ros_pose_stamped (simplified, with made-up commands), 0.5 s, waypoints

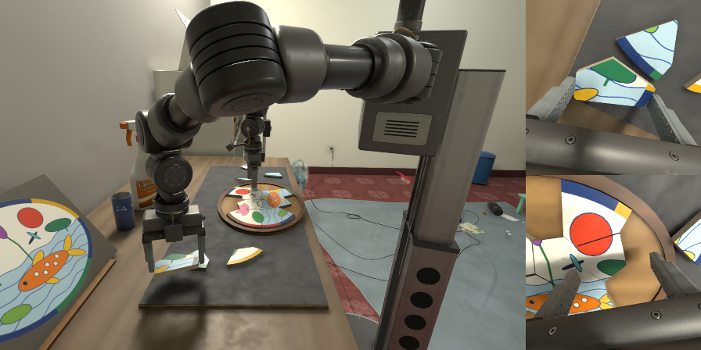R 496 -39 70, 0 0 -100, 50 -86 0, 89. L 476 475 68, 1 0 -100, -81 -59 -1, 92. Camera 153 883 449, 29 -89 -34, -95 -32 2
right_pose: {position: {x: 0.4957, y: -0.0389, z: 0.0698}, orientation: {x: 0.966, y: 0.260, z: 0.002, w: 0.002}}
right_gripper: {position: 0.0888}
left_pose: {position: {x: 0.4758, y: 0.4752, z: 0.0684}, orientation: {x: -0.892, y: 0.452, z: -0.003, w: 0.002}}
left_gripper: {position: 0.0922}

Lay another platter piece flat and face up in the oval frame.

right_pose: {position: {x: 0.5507, y: -0.1661, z: 0.0724}, orientation: {x: 0.960, y: 0.280, z: 0.001, w: 0.001}}
right_gripper: {position: 0.0945}
left_pose: {position: {x: 0.4705, y: 0.2722, z: 0.0739}, orientation: {x: -0.975, y: 0.223, z: 0.001, w: 0.002}}
left_gripper: {position: 0.0844}
